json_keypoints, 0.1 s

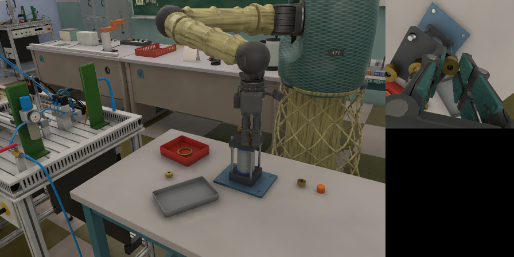R 754 -310 179, 0 0 -100, 100 -2 0, 22. Base. Camera 1600 -281 607, -88 -21 -43, -21 98 -5
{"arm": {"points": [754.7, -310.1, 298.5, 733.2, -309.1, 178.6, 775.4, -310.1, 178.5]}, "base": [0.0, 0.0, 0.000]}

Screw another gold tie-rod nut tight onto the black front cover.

{"arm": {"points": [755.7, -307.4, 298.0, 740.4, -306.2, 178.1, 770.1, -307.4, 178.0]}}
